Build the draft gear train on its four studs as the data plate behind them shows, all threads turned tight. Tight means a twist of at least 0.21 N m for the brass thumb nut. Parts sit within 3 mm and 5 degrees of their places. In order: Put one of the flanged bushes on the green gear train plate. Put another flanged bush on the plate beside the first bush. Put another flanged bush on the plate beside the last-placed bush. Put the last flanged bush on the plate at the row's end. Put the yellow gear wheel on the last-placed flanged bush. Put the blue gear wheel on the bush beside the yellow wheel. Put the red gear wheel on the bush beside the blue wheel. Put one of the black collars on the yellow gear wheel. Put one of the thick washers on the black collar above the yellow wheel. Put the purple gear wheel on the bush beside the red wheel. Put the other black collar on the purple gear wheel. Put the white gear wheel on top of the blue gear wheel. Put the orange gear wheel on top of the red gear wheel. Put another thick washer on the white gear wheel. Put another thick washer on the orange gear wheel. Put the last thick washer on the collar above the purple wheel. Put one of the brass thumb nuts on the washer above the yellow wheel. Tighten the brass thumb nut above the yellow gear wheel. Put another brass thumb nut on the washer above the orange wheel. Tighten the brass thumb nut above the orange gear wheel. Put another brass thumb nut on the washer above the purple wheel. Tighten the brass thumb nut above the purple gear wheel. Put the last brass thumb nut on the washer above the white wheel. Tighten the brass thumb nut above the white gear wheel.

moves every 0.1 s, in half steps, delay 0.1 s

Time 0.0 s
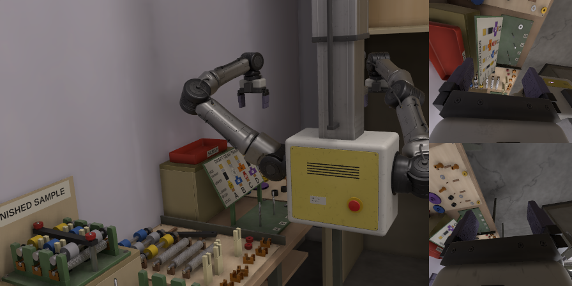C513 R660592751500600500585500448094e658571673 L532583743500600500586500448094e476560688

hold
R500498500 L500498500
R500492500e500492500 L500492500e500492500
R500484500e502482500 L500482500e500482500
R500474500e502470500 L500474500e500472500
R500466500e500464500 L500466500e500466500
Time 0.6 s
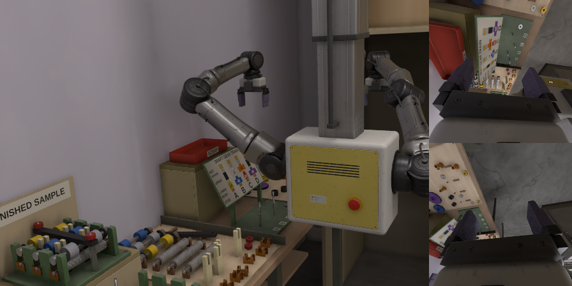C513 R660589751500600500586500448094e658568673 L532580743500600500586500448094e477557688

R500458500e498462502 L500458500e500460500
R500450500e491468508 L500450500e502454500
R500448502e482474511 L500448500e504452499
R500450502e485470509 L500450500e502452500
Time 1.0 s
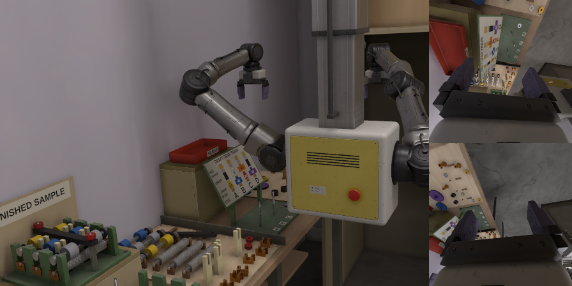C513 R660580751500600500586500448094e656562674 L532571743500600500586500448094e477548687

R498456500e498458502 L500456500e500456500
R500458500e504454497 L500458500e500458500
R502456500e500456500 L500458500e500458500
R500454500e496460503 L500456500e500456500
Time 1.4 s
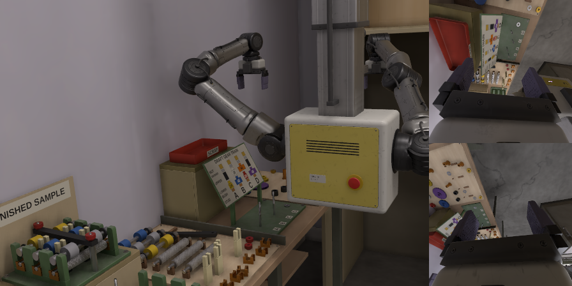C513 R660571751500600500585500448094e655553675 L532562743500600500586500448094e477539687

R498456500e502454500 L500458500e500456500
R500458500e502456500 L500456500e500456500
R502458500e500458500 L500458500e500458500
R500458500e500458500 L500458500e500458500
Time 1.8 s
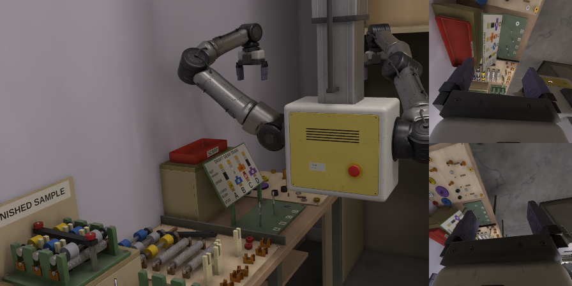C513 R660562751500600500585500448094e655544675 L532553743500600500586500448094e477530687

R500460500e502454498 L500460500e498458500
R500456500e496460503 L500456500e500458500
R500456500e496462503 L500456500e500458500
R500458502e498462502 L500458500e500458500
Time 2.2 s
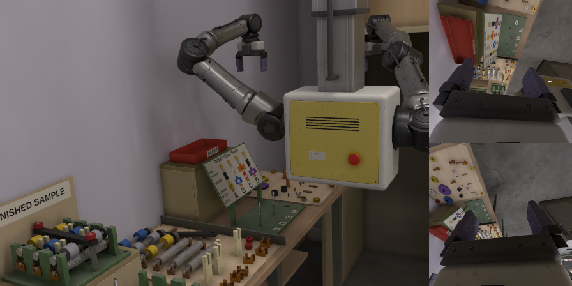C513 R660553751500600500586500448094e655536675 L532544743500600500586500448094e477521687

R500458500e500456500 L500458500e500456500
R500458500e500456500 L500458500e500456500
R500458500e504452497 L500458500e500458500
R500458500e504454499 L500458500e498458500
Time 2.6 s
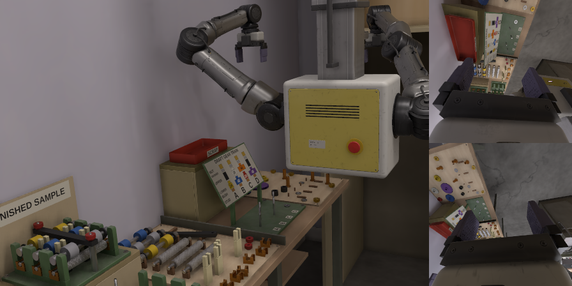C513 R660544751500600500586500448094e655527675 L532535743500600500586500448094e477512687

R500456500e500456500 L500456500e500456500
R500456500e498458500 L500456500e500456500
R500456500e502456500 L500458500e500456500
R500456500e500456500 L500458500e500458500
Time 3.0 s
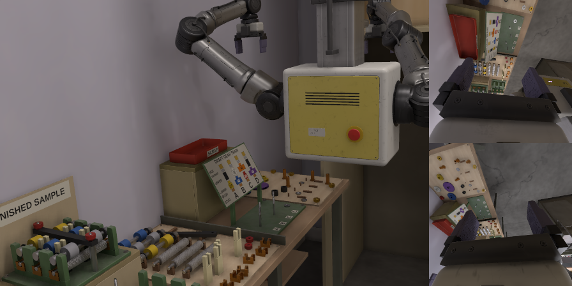C513 R660535751500600500586500448094e655518675 L532526743500600500586500448094e477503687

R500458500e498458500 L500456500e500458500
R500458500e498458500 L500456500e500458500
R500458500e500460500 L500458500e500458500
R500458500e502458500 L500460500e500458500
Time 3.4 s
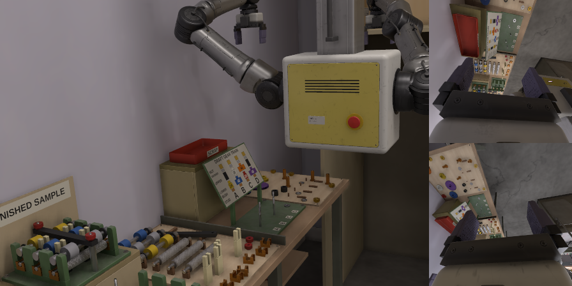C513 R660527751500600500586500448094e655509675 L532517743500600500586500448094e477495687

R500460500e506454497 L500460500e498458500
R500464500e511446494 L500464500e496460501
R500472500e516444489 L500472500e494466503
R500482500e511460492 L500482500e496476501
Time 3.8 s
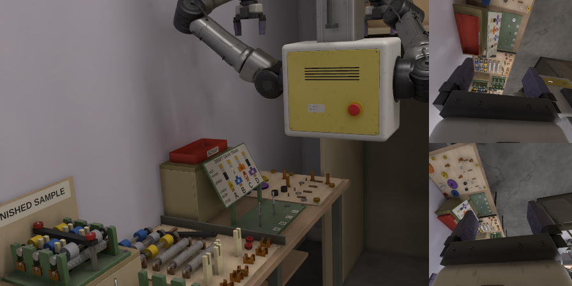C513 R660519751500600500586500448094e657498674 L532510743500600500586500448094e477486688

R500492500e504484497 L500490500
hold
L500498500
hold
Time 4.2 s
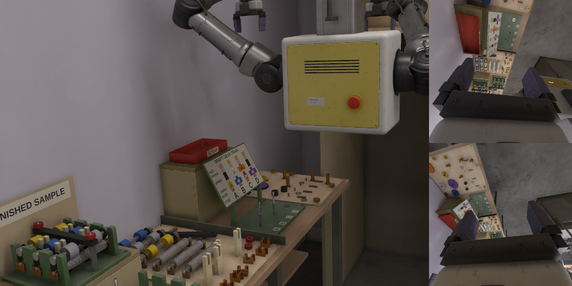C513 R660517751500600500585500448094e658496673 L532508743500600500586500448094e476485688

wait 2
R500500500
R502504500498504502500
R504510499497508505500
R506516497497510509500
R507520495496512511500
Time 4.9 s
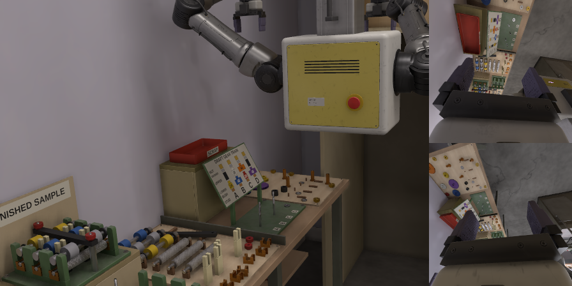C513 R661519751498600499584501445094e659497673 L532508743500600500586500448094e476485688

R509522494494516513500
R507530495493520516500
R507532493491524518500
R508534488489526518500e548512494
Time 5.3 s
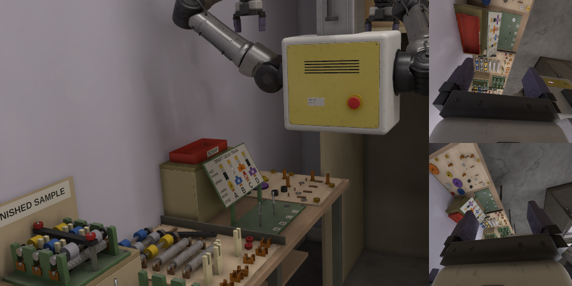C513 R662524750487599496576507435094e665498672 L532508743500600500586500448094e476485688

R508536486487530520500
R507536483484532523500
R507536481482534523500e555520488
R504534477480536526500e562522485
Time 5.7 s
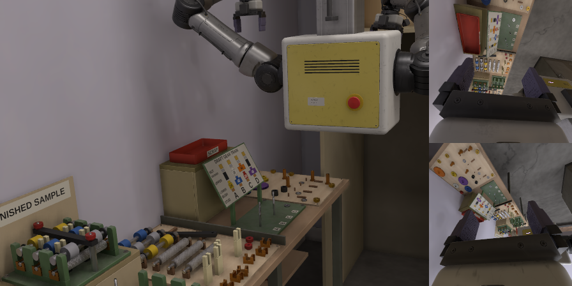C513 R664531747471595490559509420094e676501670 L532508743500600500586500448094e476485688

R503532473478538526500e566522482
R503528471474540527500e565528478
R502524467470540527500e567532476
R502518463468542528500e572534469
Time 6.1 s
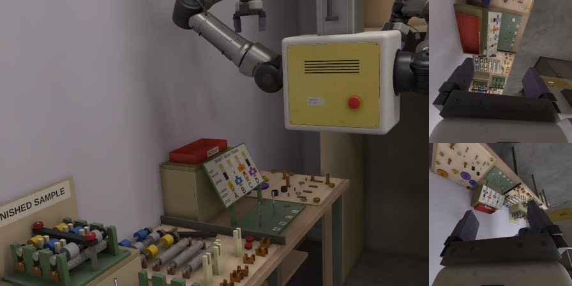C513 R665538741451586485533503406094e690507666 L532508743500600500586500448094e476485688

R503512459464542529500e573538465
R505508457463544533500e578544458
R509504456460548539500e583552449
R513498455457552546500e587560438
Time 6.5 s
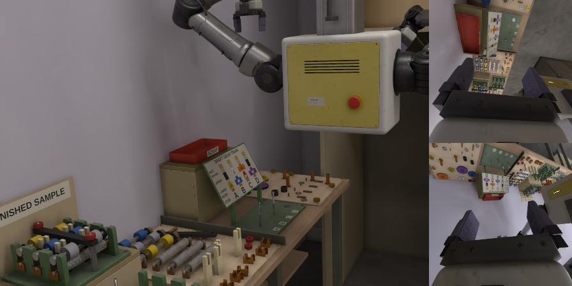C513 R665540733429569484505482402094e706515657 L532508743500600500586500448094e476485688

R521494456452554551500e587572426
R529488456447554558500e582576421
R542494460444556565500e578586409
R558504470443560571500e571596396
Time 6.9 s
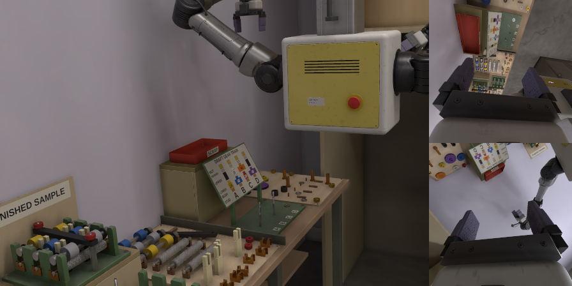C513 R670539724406534498482447417094e723531641 L532508743500600500586500448094e476485688

R576524483446564574500e559602394
R594542490446564574500e546600389
R605558488444564573500e534590382
R616570480441564571500e525578378
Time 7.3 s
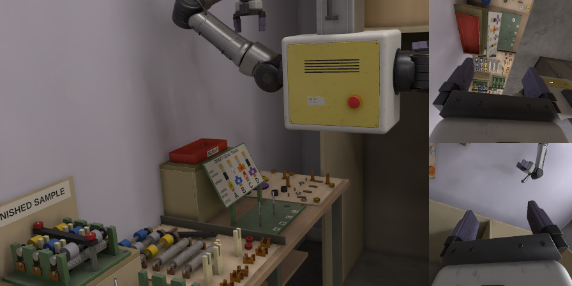C513 R686544720408491537490412453094e733550618 L532508743500600500586500448094e476485688

R620582469439562569500e517562373
R621592459437560568500e508548371
R616602445434558566500e500536374
R610610430434556564500e495522375
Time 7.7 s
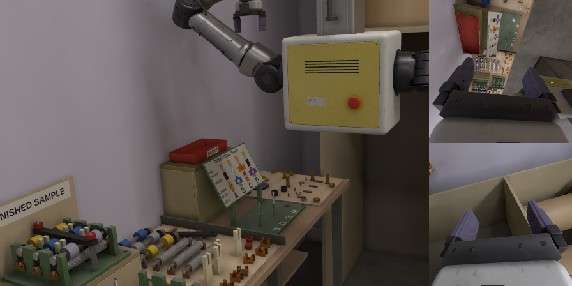C513 R711561713443479579525403493094e735561592 L532508743500600500586500448094e476485688

R599614416435554560500e489504380
R587616404435552556500e486488385
R571614392434550554500e483474393
R555610383436548552500e481466404
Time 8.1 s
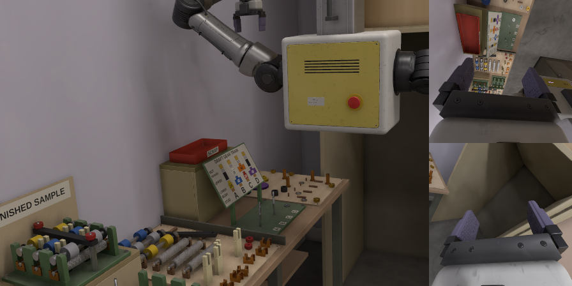C513 R730585695481506598565426517094e733559569 L532508743500600500586500448094e476485688

R539602375437546547500
R526596370437544545500
R512584370440542541500
R502570370441540537500
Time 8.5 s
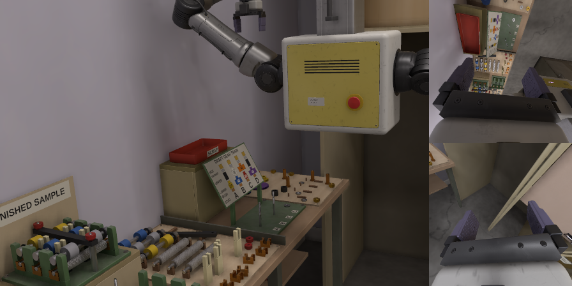C513 R738605669504547588591462516094e729549552 L532508743500600500586500448094e476485688

R490560370443536532500
R480550374444534530500
R475538380446532526500e484438478
R470528387449528521500e487438486
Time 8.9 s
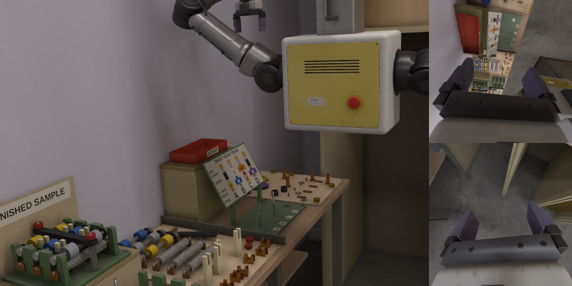C513 R735617642509579561599488501094e725536544 L532508743500600500586500448094e476485688

R470518396452524518500e491436495
R469510406456522518500
R469504416460520515500
R471500424463518510500e492458501
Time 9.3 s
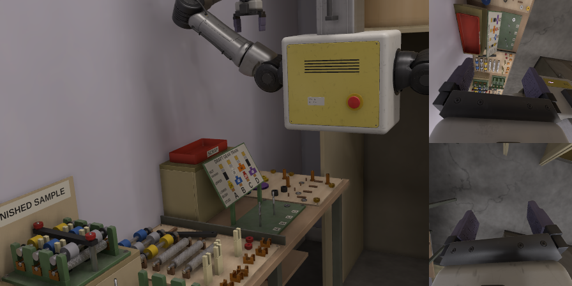C513 R729620621506595530599499485094e723524543 L532508743500600500586500448094e476485688

R472496434467514510500e495458507
R476494445473512507500
R480494457479510506500
R484494464483506505500
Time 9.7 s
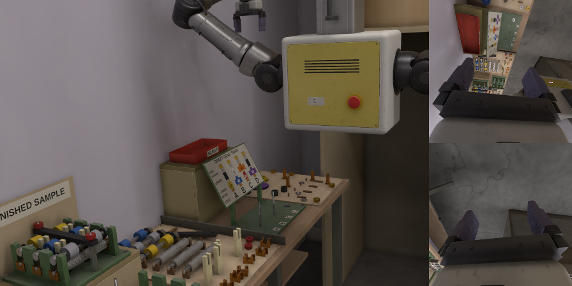C513 R724619608502600508597500475094e722517545 L532508743500600500586500448094e476485688

R490496475487504504500
R496498487492502501500
R497500494496502501500
hold
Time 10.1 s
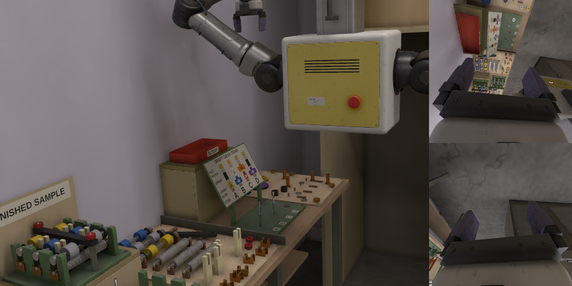C513 R722619604500600500596500473094e722516545 L532508743500600500586500448094e476485688

hold
hold
B500500502
B501500507
B502500514
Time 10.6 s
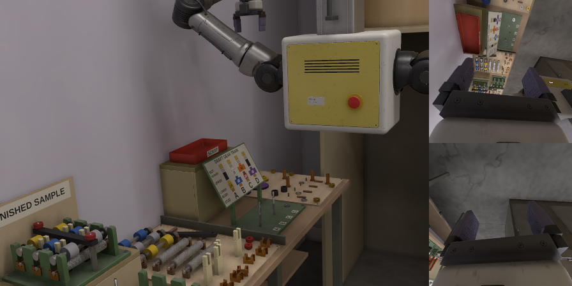C513 R722619604500600500596500473094e722516546 L532508743500600500586500448094e476485687

B503500520
B503500526
B504500532
B505500537
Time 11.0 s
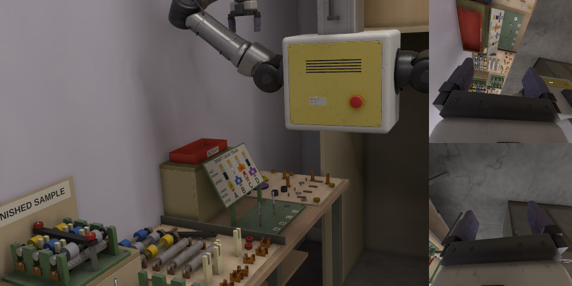C513 R722619613500600500598500479094e727516557 L524508740500600500589500454094e472485680

B506500543
B506499548
B507499554
B509499558
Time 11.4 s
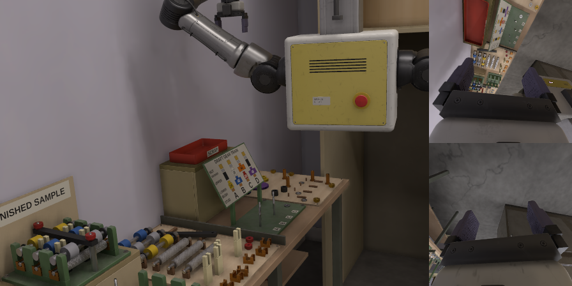C513 R723619632500600500600500491094e735516578 L510508733500600500594500465094e465485666

B510498563
B511497567
B512497571
B513496575
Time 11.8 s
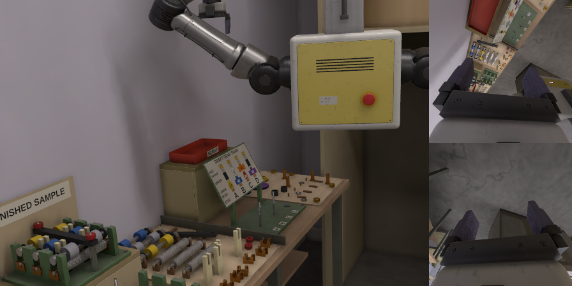C513 R720619660500600500600500509094e742516610 L493508720500600500599500483094e460485645

B513494578
B514493581
B514493583
B515491585
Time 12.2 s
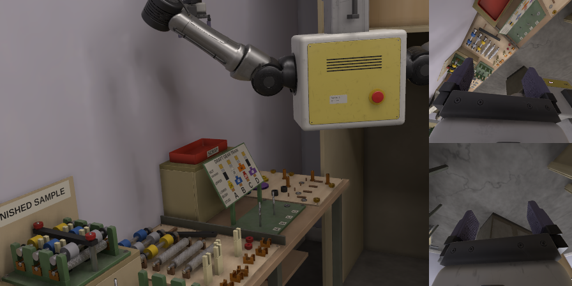C513 R711619692500600500595500532094e744516650 L476508700500600500600500506094e461485620

B514490588
R502498500 B515488590
B514487591
B513486590
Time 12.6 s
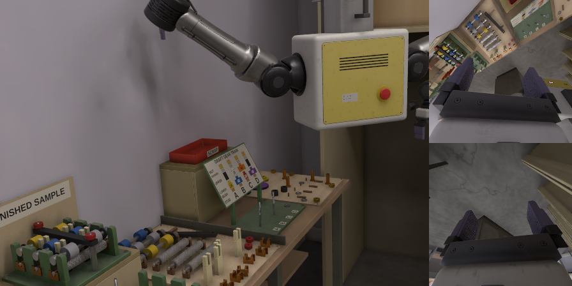C513 R694619726500600500584500554094e737516693 L464508674500600500595500531094e471485592

B512486591
B512485591
B511484590
B509483590
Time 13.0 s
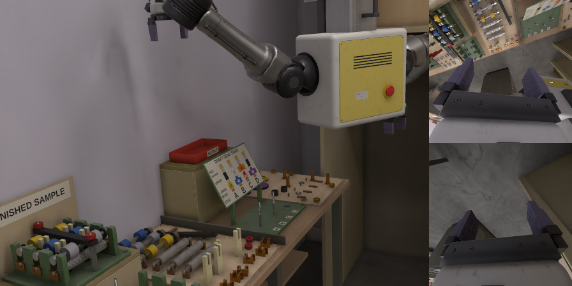C513 R670619754500600500567500574094e720516733 L462508645500600500584500554094e489485568

B507483588
B506484586
B506485583
B504485581
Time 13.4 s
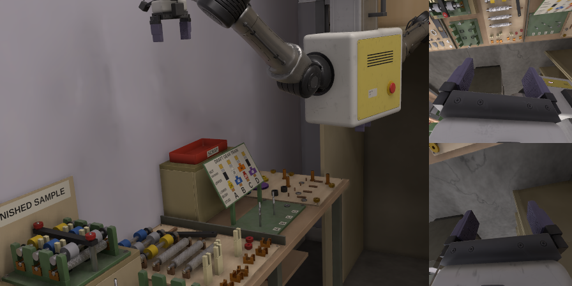C513 R643618773500600500547500588094e697516765 L469508616500600500568500573094e514485548

B502485579
B502486575
B502487571
B500489567
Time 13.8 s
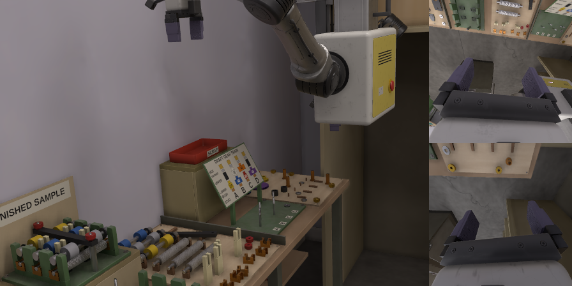C513 R617618783500600500526500597094e672516787 L481508591500600500550500587094e541485535

B499490563
B500491558
B499492553
B498493548
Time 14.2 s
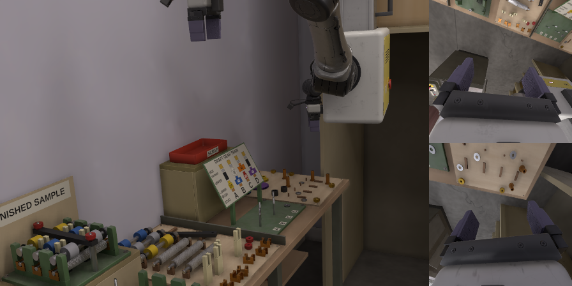C513 R595618786500600500508500600094e650516799 L496508573500600500534500594094e563485528

B499494543
B500495537
B499496532
B498497526
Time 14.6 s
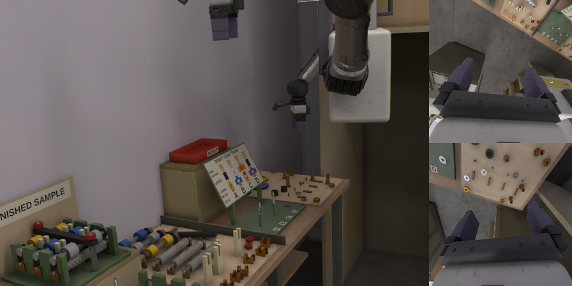C513 R580618785500600500497500600094e635516804 L507508562500600500523500597094e578485526

B499497520
B500498514
B500499508
hold
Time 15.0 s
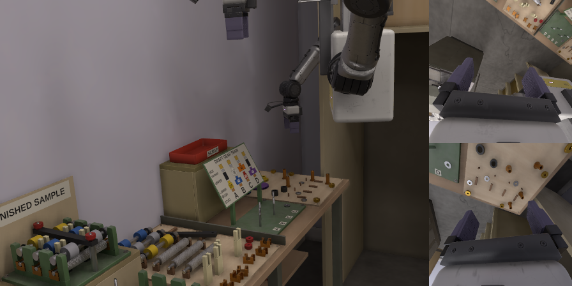C513 R574618784500600500491500600094e629516806 L513508557500600500517500598094e585485525

hold
hold
hold
hold
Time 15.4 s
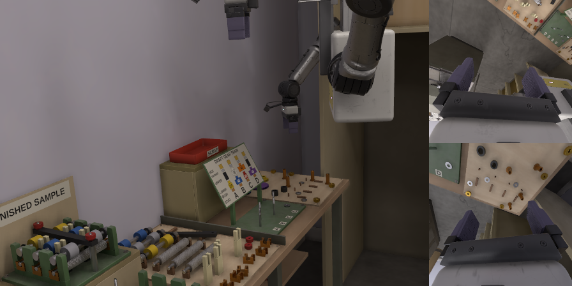C513 R574618784500600500491500600094e629516806 L513508557500600500517500598094e585485525

R498494502
R497494507500500500460
R496520513500500500460
R495556517500500500460
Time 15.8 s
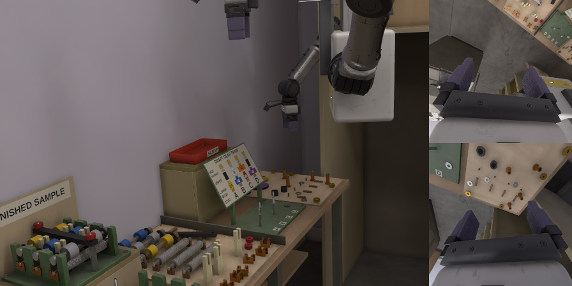C513 R574619786500600500491500600094e629516806 L513508557500600500517500599094e585485525

R495586519
R494600521500500500460
R494606521500500500460
R494606521500500500460
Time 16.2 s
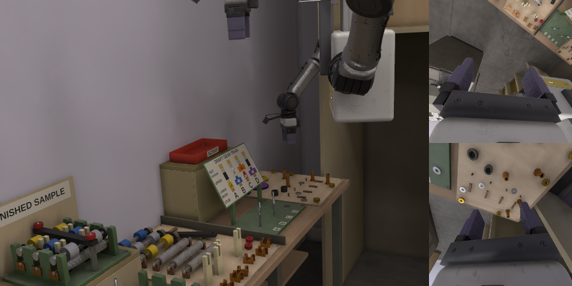C513 R572638790500600500491501600061e626534809 L513508557500600500517500599094e585485525

R495602519500500500467
R495592517
R496570511
R497548507
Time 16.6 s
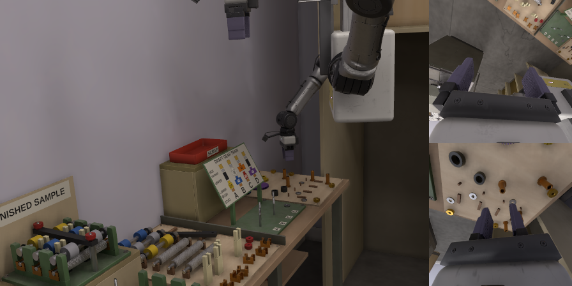C513 R571657793501600499491501600028e624551809 L513508557500600500517500599094e585485525

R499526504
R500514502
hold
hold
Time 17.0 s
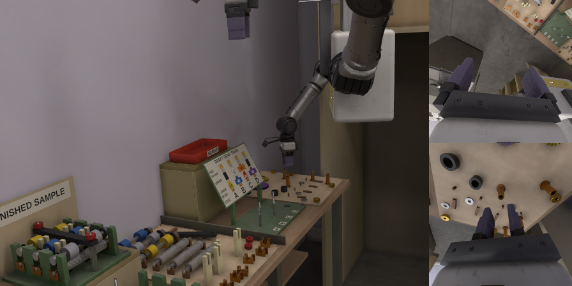C513 R571661794500600499491501600028e624554808 L513508557500600500517500599094e585485525

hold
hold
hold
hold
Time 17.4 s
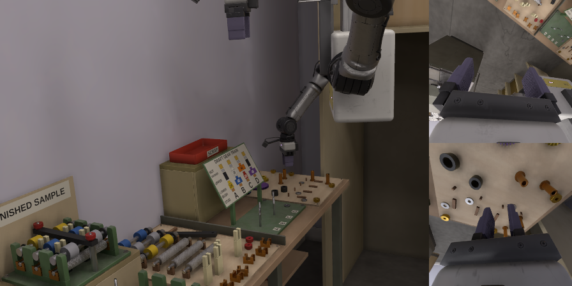C513 R571661794500600500491501600028e624554808 L513508557500600500517500599094e585485525

R498486502
R495474507
R486486523
R476512537
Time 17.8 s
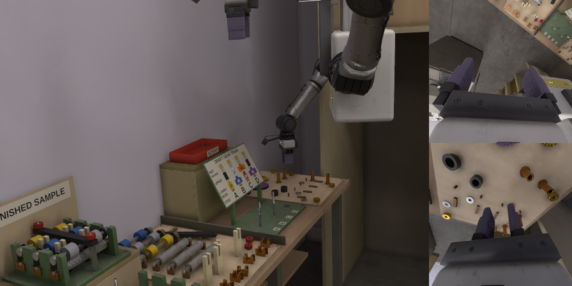C513 R570658796500600500491500600028e624552809 L513508557500600500517500599094e585485525

R471540544
R473552543
R481550532
R489536518
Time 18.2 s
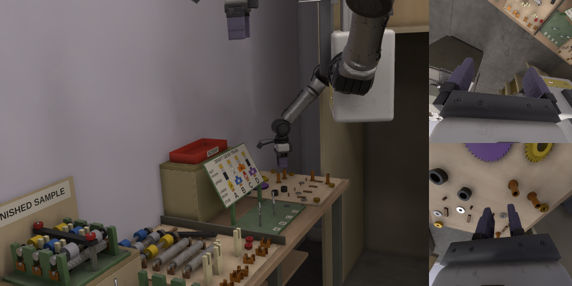C513 R565667804500600499491501600028e622563807 L513508557500600500517500598094e585485525

R497524507
R500514502
hold
hold
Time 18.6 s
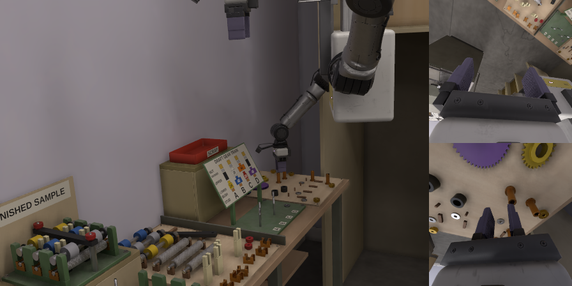C513 R564670805500600499491501600028e621566806 L513508557500600500517500599094e585485525

hold
R498484502
R497470505
R493478516
R490500522
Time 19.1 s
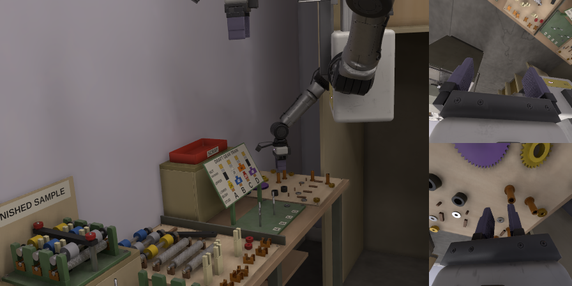C513 R564666805500600500491500600028e622563807 L513508557500600500517500599094e585485525

R486528523
R487542520
R493548516
R497546507
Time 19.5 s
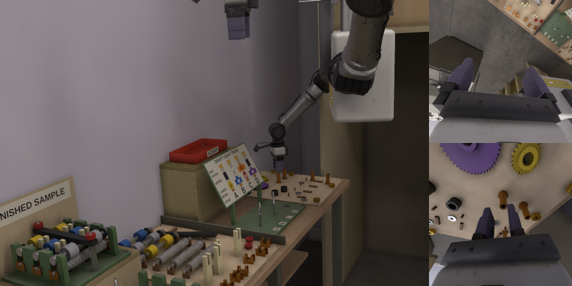C513 R561672810500600499491501600028e619570805 L513508557500600500517500599094e585485525

R500536500
R500524498
R500512502
R500504502
